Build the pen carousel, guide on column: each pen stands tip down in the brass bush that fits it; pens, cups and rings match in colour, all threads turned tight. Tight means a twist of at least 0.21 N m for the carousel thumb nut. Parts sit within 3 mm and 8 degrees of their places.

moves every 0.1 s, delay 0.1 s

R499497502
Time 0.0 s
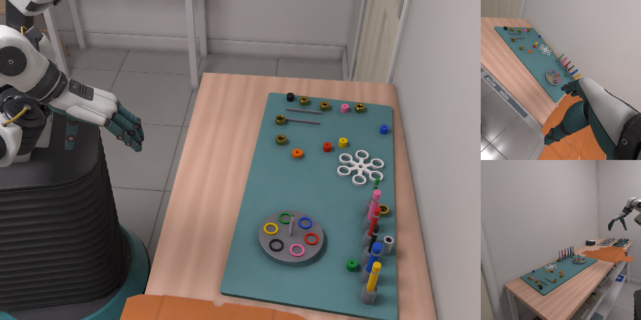C544 R440657430500600500599500515096t515488623i521606624m504606625r487607622l472604602e362662403

B502502500
B508507499
R500498502 B517513497
B526520495
R504498504 B534526495
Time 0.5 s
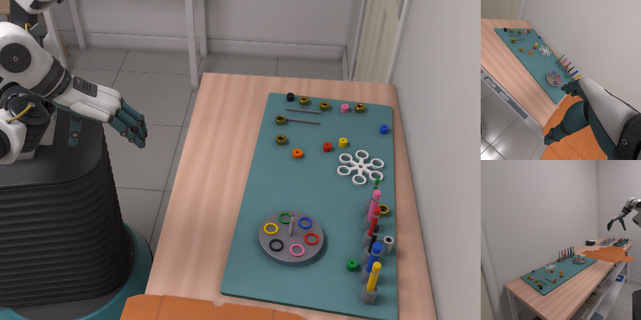C544 R446657436500600501599500514096t515488623i521606624m504606625r487607622l472604602e366662408

B540531494
B545535493
B550539492
B552540492
B553541492
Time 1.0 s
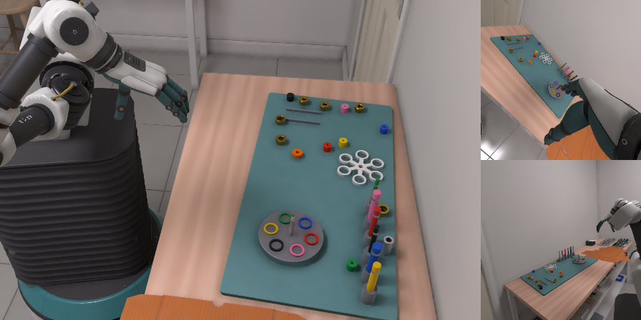C544 R466657457500600500599500512096t515488623i521606624m504606625r487607622l472604602e384662430

B551540492
B550539492
B546535492
B541531493
B535527494
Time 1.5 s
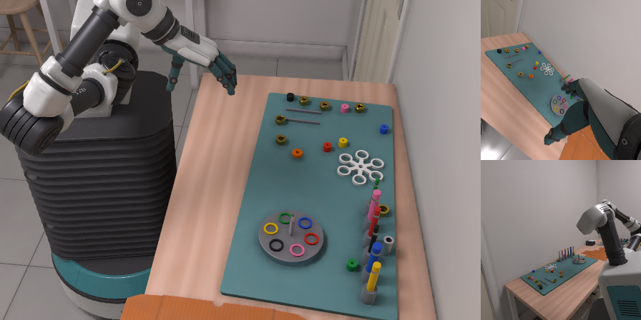C544 R484657475500600500600500509096t515488623i521606624m504606625r487607622l472604602e404663452

B527521496
B518514497
B510508499
hold
hold
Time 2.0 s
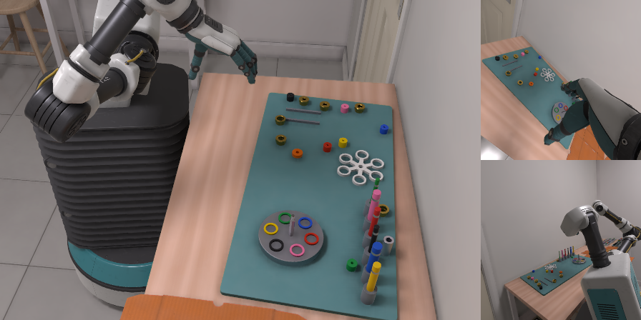C544 R492657481500600500600500508096t515488623i521606624m504606625r487607622l472604602e411663459

hold
hold
hold
R499495502e503502498
R498490501e503498497
